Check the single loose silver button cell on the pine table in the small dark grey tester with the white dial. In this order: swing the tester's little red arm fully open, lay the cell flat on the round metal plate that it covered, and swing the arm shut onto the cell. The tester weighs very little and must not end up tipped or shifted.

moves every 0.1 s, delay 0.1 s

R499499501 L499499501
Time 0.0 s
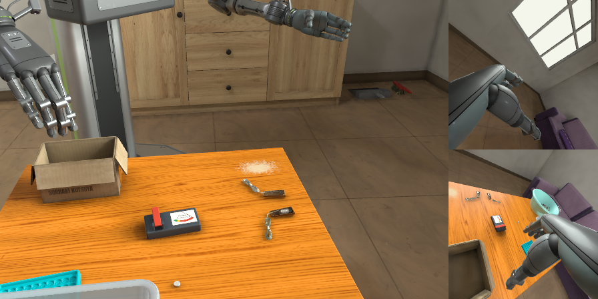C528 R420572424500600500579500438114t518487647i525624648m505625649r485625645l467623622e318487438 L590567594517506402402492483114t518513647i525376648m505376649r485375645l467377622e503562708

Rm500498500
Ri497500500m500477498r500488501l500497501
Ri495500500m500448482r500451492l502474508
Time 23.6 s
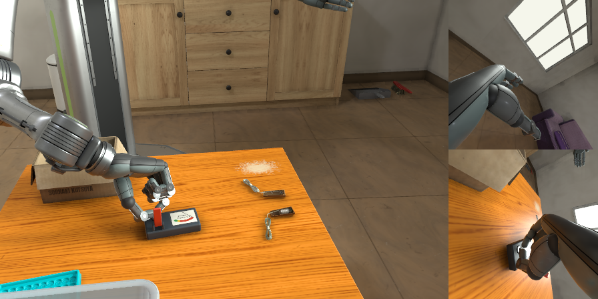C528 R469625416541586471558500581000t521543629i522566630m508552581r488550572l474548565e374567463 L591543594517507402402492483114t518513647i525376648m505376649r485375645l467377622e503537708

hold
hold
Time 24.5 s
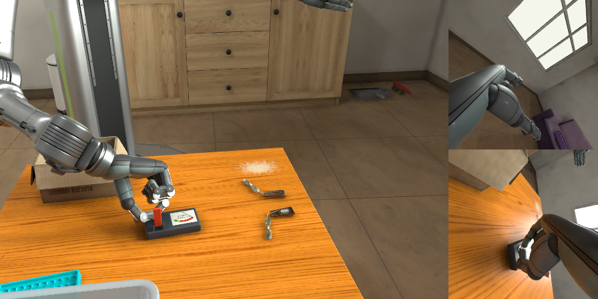C528 R469625415541587471558500581000t521543629i522566630m508552581r488550572l474548565e374567463 L591543594517507402402492483114t518513647i525376648m505376649r485375645l467377622e503537708

Rt500501499i500499499
Rt501500500i500499500
Rt500499500i500501500
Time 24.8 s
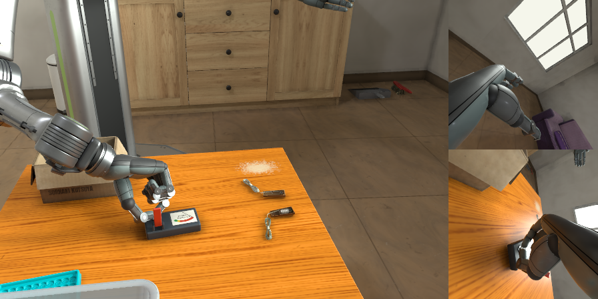C528 R469625415541587471558500581000t521543628i522566630m508552581r488550572l474548565e374567463 L591543594517507402402492483114t518513647i525376648m505376649r485375645l467377622e503537708

hold
Rt500498500i500502500
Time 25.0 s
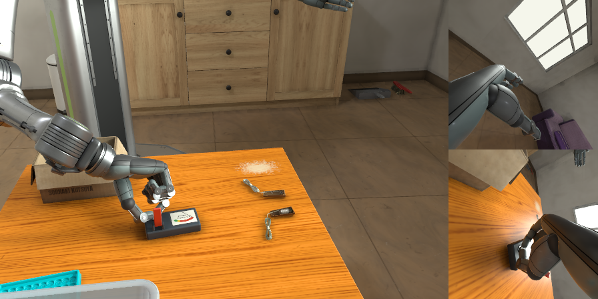C528 R469625415541586471558500581000t521542629i522566630m508552581r488550572l474548565e374567463 L591543594517507402402492483114t518513647i525376648m505376649r485375645l467377622e503537708

Rt500495500i499506500m500500503r500500502l500500502
Ri499507500m500499504r500498504l501498503
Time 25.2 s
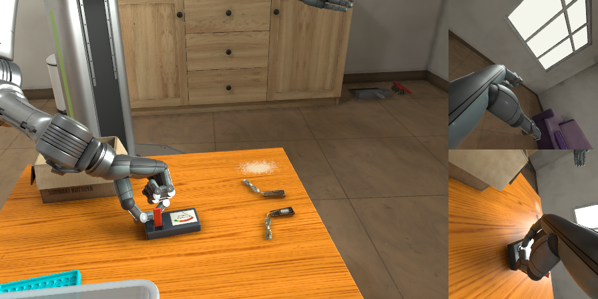C528 R469625415541586471558500581001t521541629i522568630m508552581r488550572l474548565e374567463 L591543594517507402402492483114t518513647i525376648m505376649r485375645l467377622e503537708

Rm500499504r500498504l501498504
Rm500499504r500499504
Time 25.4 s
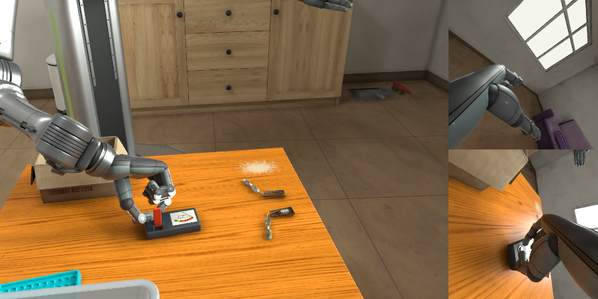C528 R469625415541586471558500581006t521538628i521573630m508552584r488548575l475547568e374567463 L591543594517507402402492483114t518513647i525376648m505376649r485375645l467377622e503537708

Rm500500503l500500502
R499497500
R499493500r500500501l500500501
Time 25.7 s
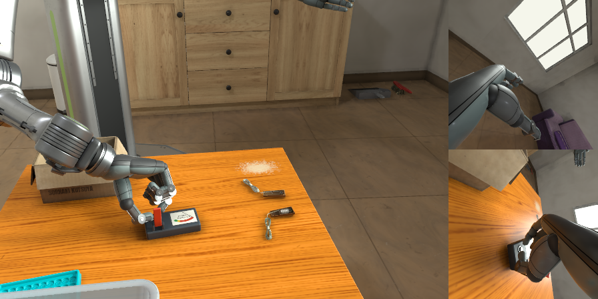C528 R469625415541586471558500581007t521537628i521574630m508551587r489548577l475546570e374567463 L591543594517507402402492483114t518513647i525376648m505376649r485375645l467377622e503537708

R499488500m500501501
R499484501
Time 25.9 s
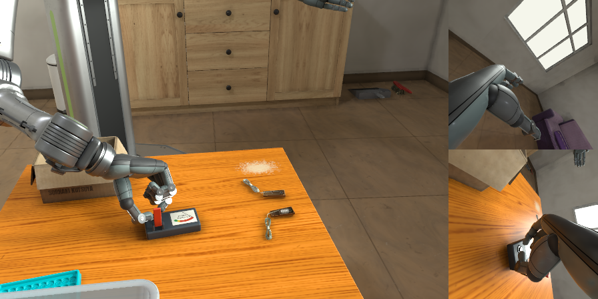C528 R469624415541586471558500581008t521537629i521574630m508551587r488548578l475546570e374567463 L591543594517507402402492483114t518513647i525376648m505376649r485375645l467377622e503537708

R499485501
R499490501
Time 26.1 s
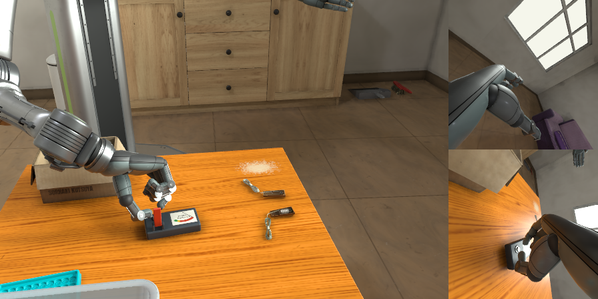C528 R469622415541587471558500581008t521537629i521574630m508552588r489548578l475546571e373567462 L591543594517507402402492483114t518513647i525376648m505376649r485375645l467377622e503537708

hold
R500498500
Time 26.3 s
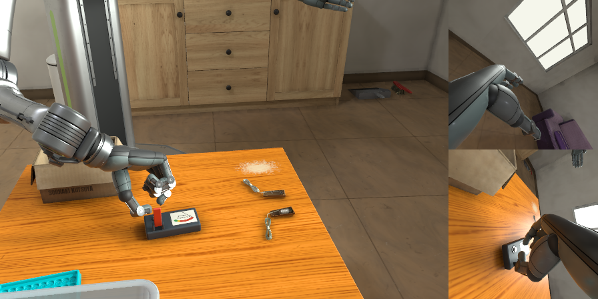C528 R469620416541586471558500581008t521537629i521574630m508552588r489548578l475546571e373566462 L591543594517507402402492483114t518513647i525376648m505376649r485375645l467377622e503537708

hold
hold
R499499500
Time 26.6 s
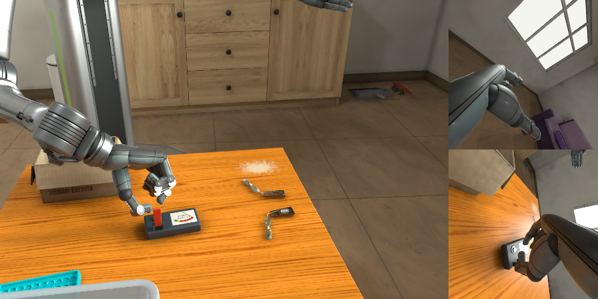C528 R469620416541587471558500581008t521537629i521574630m508552588r489548578l475546571e373566462 L591543594517507402402492483114t518513647i525376648m505376649r485375645l467377622e503537708

R499498500
R500492498500501501500
R502484495499502503500
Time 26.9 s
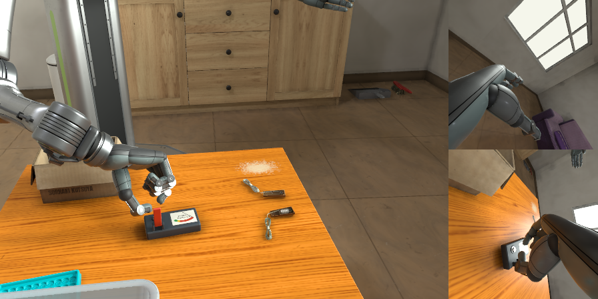C528 R469620416541587471558500581008t521537629i521574630m508552588r489548578l475546571e372566462 L591543594517507402402492483114t518513647i525376648m505376649r485375645l467377622e503537708

R506472489498505507500
R510465482497508510500
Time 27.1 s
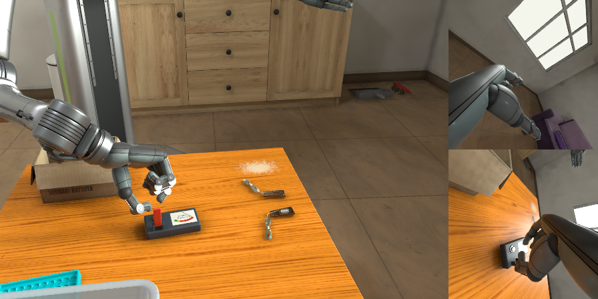C528 R469618415540587470559501581008t521537629i521574630m508552588r489548578l475546571e373566461 L590543594517507402402492483114t518513647i525376648m505376649r485375645l467377622e503537708

R516469471496510513500
R520481464496511514500
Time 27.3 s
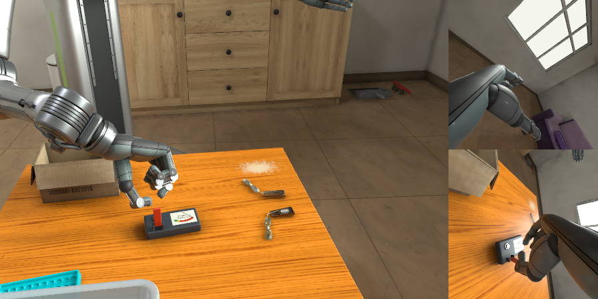C528 R470613412534588468561505579008t521537629i521574630m508552588r489548578l475546571e374564459 L590543594517507402402492483114t518513647i525376648m505376649r485375645l467377622e503537708

R519501465496510513500
R515517473497509511500
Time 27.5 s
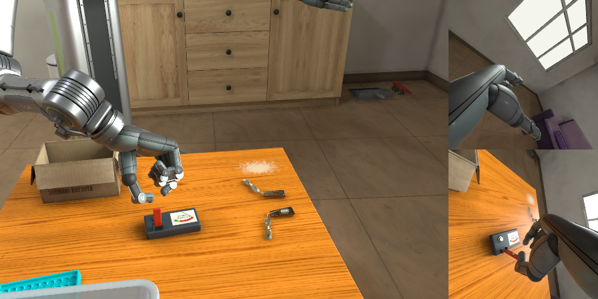C528 R473609407525590464565512575008t521537629i521574630m508552588r489548578l475546571e380562455 L590543594517507402402492483114t518513647i525376648m505376649r485375645l467377622e503537708

R508524487
R502522499
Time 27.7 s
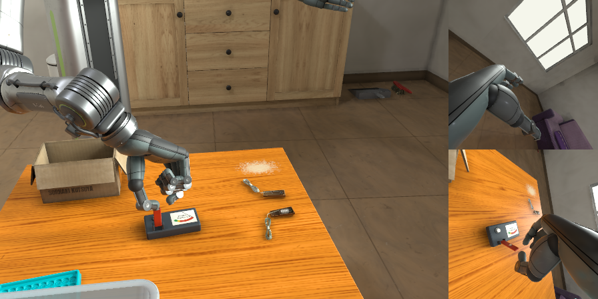C528 R475611401517591461568518571008t521537629i521574630m508552588r489548578l475546571e388561453 L591543594517507402402492483114t518513647i525376648m505376649r485375645l467377622e503537708

R498514509499501501500
R495506514
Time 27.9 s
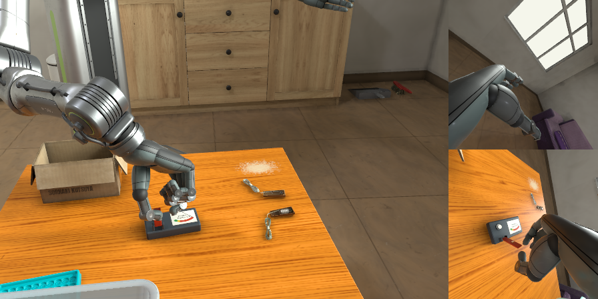C528 R476615400513591461569520569008t521537629i521574630m508552588r489548578l475546571e391561454 L591543594517507402402492483114t518513647i525376648m505376649r485375645l467377622e503537708

R494499519
R494495522
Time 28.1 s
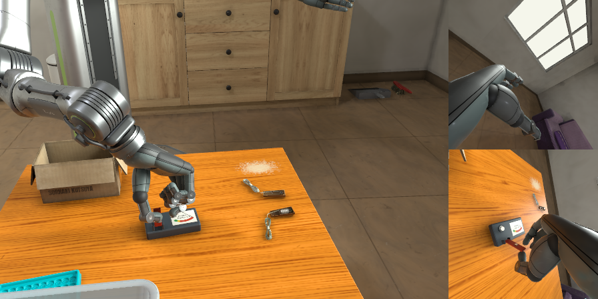C528 R475616402513591460570521569008t521537629i521574630m508552588r489548578l475546571e390563456 L590543594517507402402492483114t518513647i525376648m505376649r485375645l467377622e503537708

R492496525
R492499526
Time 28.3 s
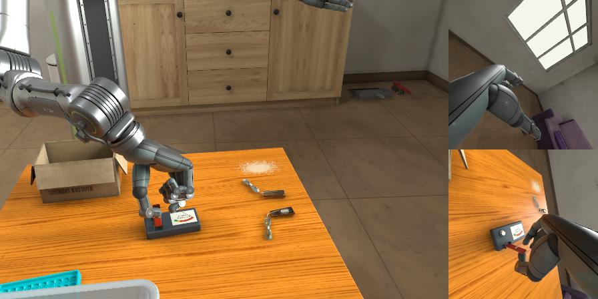C528 R475616405513591460570521569008t521537629i521574630m508552588r489548578l475546571e388564458 L591543594517507402402492483114t518513647i525376648m505376649r485375645l467377622e503537708

R492505526
R493510525
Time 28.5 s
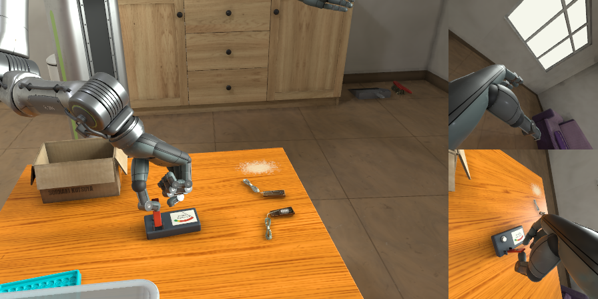C528 R473615409513591460570521569008t521537629i521574630m508552588r489548578l475546571e386566460 L591543594517507402402492483114t518513647i525376648m505376649r485375645l467377622e503537708

R493515523
R494517519
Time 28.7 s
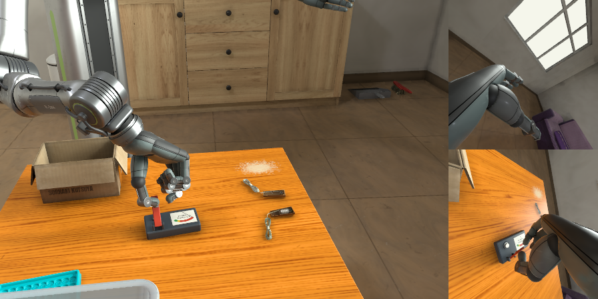C528 R472617414513591460570521569008t521537629i521574630m508552588r489548578l475546571e384568463 L591543594517507402402492483114t518513647i525376648m505376649r485375645l467377622e503537708

R495517514
R497514510
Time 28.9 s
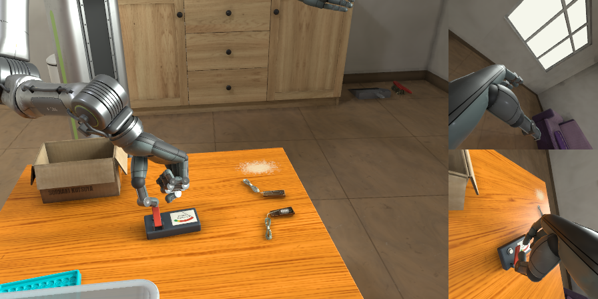C528 R471620417513591460570521569008t521537629i521574630m508552588r489548578l475546571e383570467 L591543594517507402402492483114t518513647i525376648m505376649r485375645l467377622e503537708

R498509506
hold
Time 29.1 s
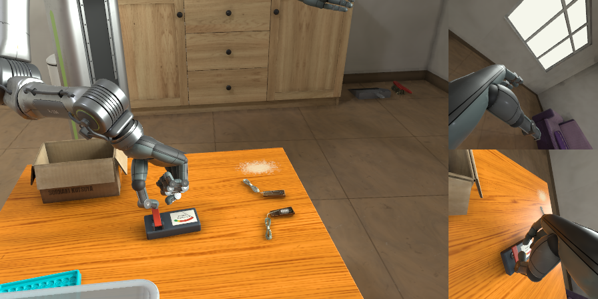C528 R471622419513591460570521569008t521537629i521574630m508552588r489548578l475546571e382571469 L591543594517507402402492483114t518513647i525376648m505376649r485375645l467377622e503537708

R499501501
hold
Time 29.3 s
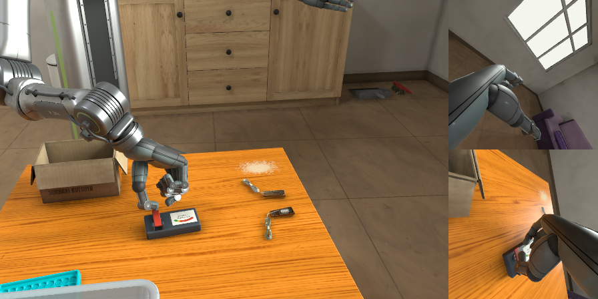C528 R471623420513591460570521569008t521537629i521574630m508552588r489548578l475546571e382572470 L591543594517507402402492483114t518513647i525376648m505376649r485375645l467377622e503537708

hold
R499491500t500497500i500503500
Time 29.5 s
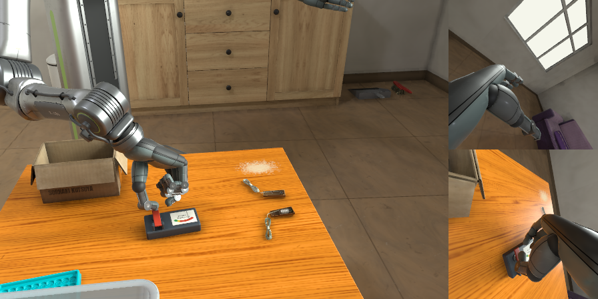C528 R471623420513591460570521569008t521537629i521574630m508552588r489548578l475546571e382572470 L591543594517507402402492483114t518513647i525376648m505376649r485375645l467377622e503537708

R499481501t499493500i499507500
R498466504t499490501i499510499
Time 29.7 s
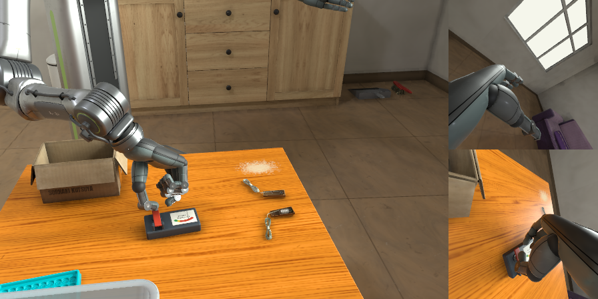C528 R471623420513591460570521569009t521537628i521575630m508552588r489548578l475546571e382572470 L591543594517507402402492483114t518513647i525376648m505376649r485375645l467377622e503537708

R497455508t499489501i499511499
R494448515t498489504i498510504
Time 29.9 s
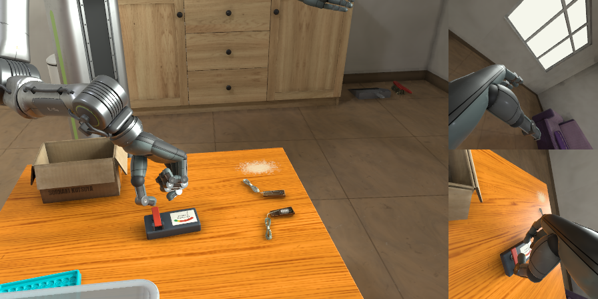C528 R471619420513591460570521569018t520531629i520581630m508552588r489548578l475546571e381571469 L591543594517507402402492483114t518513647i525376648m505376649r485375645l467377622e503537708

R492447523t497490509i498510510
R490450528t497490513i499507513
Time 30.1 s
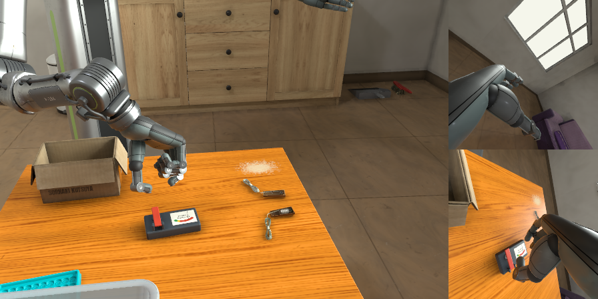C528 R470610422513591460570521569029t520524630i520588630m508552588r489548578l475546571e380570467 L591543594517507402402492483114t518513647i525376648m505376649r485375645l467377622e503537708

R489454530t499491513i499509514
R490463526t503490509i500506509
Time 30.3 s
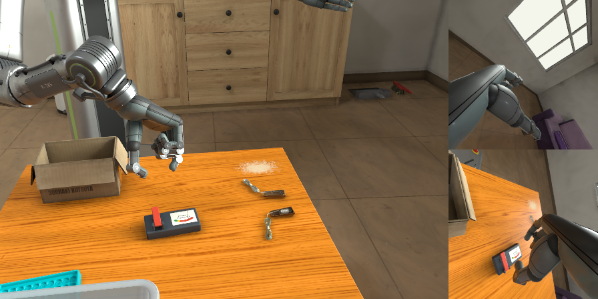C528 R469602426513591460570521569039t517517638i518595640m508552588r489548578l475546571e378570467 L591543594517507402402492483114t518513647i525376648m505376649r485375645l467377622e503537708

R492472520t503491505i500511505
R495484511t503489502i500512501
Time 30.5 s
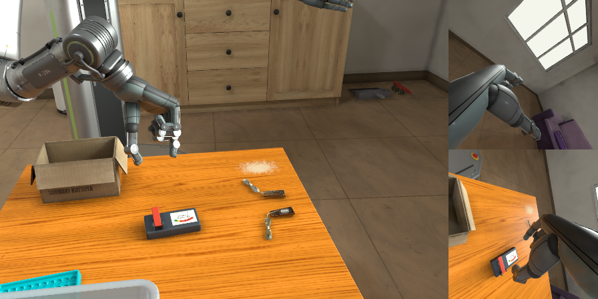C528 R467595431513590459570521569048t518510646i518601648m508552588r489548578l475546571e376570466 L591543594517506402402492483114t518513647i525376648m505376649r485375645l467377622e503537708

Rt502489500i500513500
Rt500488500i500511500
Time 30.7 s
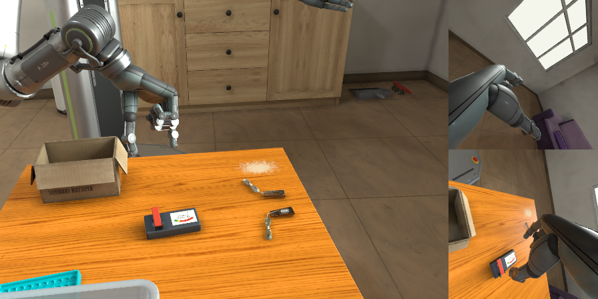C528 R466591434513590459570521569058t520504648i518608649m508552588r489548578l475546571e376570466 L591543594517506402402492483114t518513647i525376648m505376649r485375645l467377622e503537708

Rt497488499i500510499
R499499500t497491499i500507499
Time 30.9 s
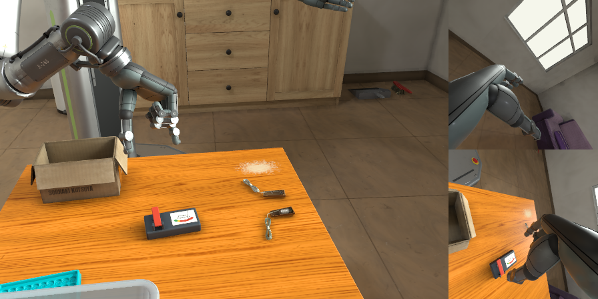C528 R466591434513591460570521569070t521496648i518617649m508552588r489548578l475546571e376569466 L591543594517507402402492483114t518513647i525376648m505376649r485375645l467377622e503537708

hold
hold
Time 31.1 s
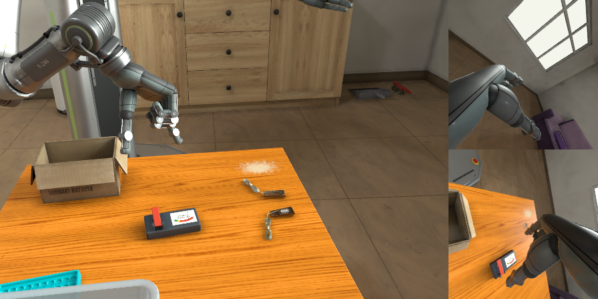C528 R466591434513591460570521569080t518489647i518621649m508552588r489548578l475546571e376569466 L591543594517507402402492483114t518513647i525376648m505376649r485375645l467377622e503537708

hold
hold
